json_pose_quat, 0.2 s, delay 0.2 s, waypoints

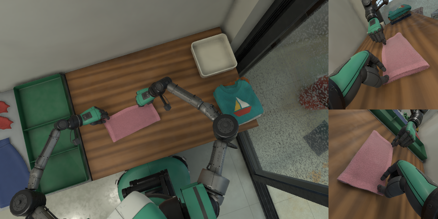R 540 -134 20, -1 2 -100, -3 100 2, 5, tips 15 32 124, 15 62 126, 6 43 74, -10 41 66, -21 39 59. L 526 86 25, -13 -34 -93, -26 92 -30, 4, tips 15 -33 125, 16 -60 125, 6 -44 75, -10 -40 66, -21 -39 60. Base. Camera 301 -155 1164, 16 -5 -99, -32 -95 0
{"right": {"position": [0.540, -0.134, 0.020], "rotation": [0.007, 0.015, -1.000, -0.010], "gripper": 0.005, "thumb": [0.015, 0.032, 0.124], "index": [0.015, 0.062, 0.126], "middle": [0.006, 0.043, 0.074], "ring": [-0.010, 0.041, 0.066], "little": [-0.021, 0.039, 0.059]}, "left": {"position": [0.526, 0.086, 0.025], "rotation": [0.089, 0.120, -0.975, 0.163], "gripper": 0.004, "thumb": [0.015, -0.033, 0.125], "index": [0.016, -0.060, 0.125], "middle": [0.006, -0.044, 0.075], "ring": [-0.010, -0.040, 0.066], "little": [-0.021, -0.039, 0.060]}, "base": [0.000, 0.000, 0.000]}

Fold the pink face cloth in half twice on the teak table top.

{"right": {"position": [0.540, -0.134, 0.026], "rotation": [0.006, 0.013, -1.000, -0.010], "gripper": 0.030, "thumb": [0.015, 0.012, 0.124], "index": [0.014, 0.080, 0.124], "ring": [-0.010, 0.041, 0.065]}, "left": {"rotation": [0.090, 0.119, -0.975, 0.163], "gripper": 0.006, "thumb": [0.014, -0.030, 0.125], "index": [0.015, -0.060, 0.125], "middle": [0.006, -0.044, 0.074], "little": [-0.021, -0.038, 0.059]}, "base": [0.000, -0.001, 0.000]}
